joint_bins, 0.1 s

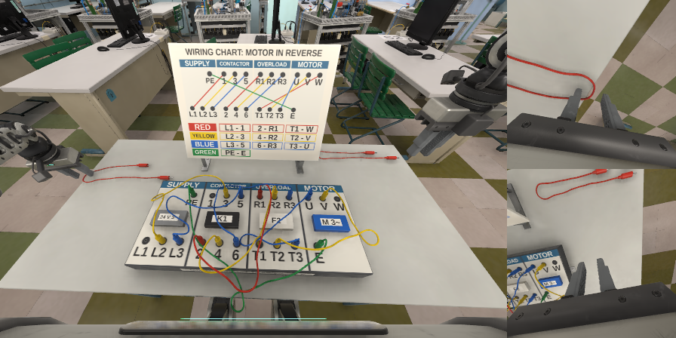R joints 99 75 -93 100 -87 96 -155, 412 -400 215, 0 0 -100, 0 -100 0, 21. L joints 69 49 -97 14 -66 61 -25, 497 621 15, 19 4 -98, -23 97 0, 36. Torso joints 427. Base. Head 0 50. Camera 117 0 496, 64 0 -77, 0 -100 0

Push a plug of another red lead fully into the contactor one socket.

128 128 128 128 128 128 128 50 132 134 125 140 125 128 135 83 128 128 128 128 128 128
